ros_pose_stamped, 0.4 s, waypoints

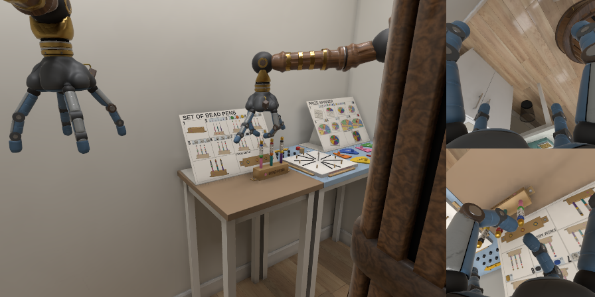R 592 -51 978, 0 0 -100, 94 34 0, 20, tips 0 -20 162, 143 0 160, 0 20 163, -146 0 158. L 420 572 1090, 0 0 -100, 26 -97 0, 195, tips 0 110 179, 110 0 179, 0 -110 179, -110 0 179. Base. Camera -261 470 1225, 89 -37 -28, -39 -92 -2
right_pose: {position: {x: 0.5921, y: -0.0514, z: 0.9778}, orientation: {x: 0.574, y: 0.819, z: 0.000, w: 0.002}}
right_gripper: {position: 0.0200}
right_thumb: {thumb_x: 0.0000, thumb_y: -0.0197, thumb_z: 0.1623}
right_index: {index_x: 0.1431, index_y: 0.0000, index_z: 0.1602}
right_middle: {middle_x: -0.0003, middle_y: 0.0199, middle_z: 0.1626}
right_ring: {ring_x: -0.1455, ring_y: 0.0001, ring_z: 0.1575}
left_pose: {position: {x: 0.4196, y: 0.5722, z: 1.0903}, orientation: {x: -0.991, y: -0.132, z: 0.001, w: 0.000}}
left_gripper: {position: 0.1954}
left_thumb: {thumb_x: 0.0000, thumb_y: 0.1097, thumb_z: 0.1788}
left_index: {index_x: 0.1098, index_y: 0.0000, index_z: 0.1788}
left_middle: {middle_x: 0.0000, middle_y: -0.1098, middle_z: 0.1788}
left_ring: {ring_x: -0.1098, ring_y: 0.0000, ring_z: 0.1788}
base: {forward: 0.0000, left: 0.0000, turn_left: 0.000}

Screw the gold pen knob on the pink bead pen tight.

right_pose: {position: {x: 0.5920, y: -0.0510, z: 1.0037}, orientation: {x: 0.574, y: 0.819, z: -0.001, w: 0.000}}
right_gripper: {position: 0.0198}
right_thumb: {thumb_x: 0.0000, thumb_y: -0.0195, thumb_z: 0.1622}
right_index: {index_x: 0.1472, index_y: 0.0000, index_z: 0.1563}
right_middle: {middle_x: -0.0003, middle_y: 0.0201, middle_z: 0.1625}
right_ring: {ring_x: -0.1456, ring_y: 0.0001, ring_z: 0.1574}
left_pose: {position: {x: 0.4195, y: 0.5719, z: 1.0904}, orientation: {x: -0.991, y: -0.132, z: 0.001, w: 0.001}}
